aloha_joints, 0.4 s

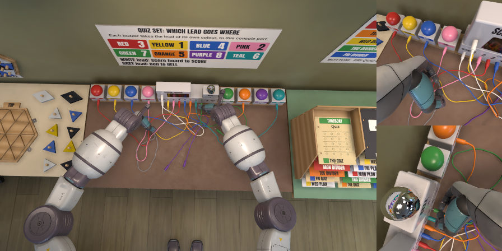R joints 91 19 -76 47 76 -61 128, 990 -69 54, 32 75 -57, 4 -61 -79, 0, tips 24 46 133, 27 71 136, 9 56 79. L joints 98 35 -87 68 81 -73 86, 864 181 94, -26 -54 -80, -57 -58 58, 10, tips 24 -36 133, 26 -80 135, 9 -55 93. Torso joints 492. Base. Camera 627 -4 1236, 22 0 -98, 2 -100 1
[1.708, 0.610, -1.515, 1.187, 1.416, -1.271, 1.497, 0.09, 0.024, -0.036, 0.133, 0.026, -0.080, 0.135, 0.009, -0.055, 0.093, 1.583, 0.324, -1.329, 0.821, 1.326, -1.064, 2.227, 0.00, 0.024, 0.046, 0.133, 0.027, 0.071, 0.136, 0.009, 0.056, 0.079, 0.492, 0.000, 0.000, 0.000]

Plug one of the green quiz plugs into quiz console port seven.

[1.707, 0.609, -1.515, 1.184, 1.417, -1.271, 1.495, 0.09, 0.024, -0.036, 0.133, 0.025, -0.080, 0.136, 0.009, -0.055, 0.093, 1.585, 0.317, -1.328, 0.809, 1.327, -1.065, 2.221, 0.00, 0.028, 0.066, 0.122, 0.031, 0.051, 0.124, 0.009, 0.056, 0.079, 0.492, 0.000, 0.000, 0.000]
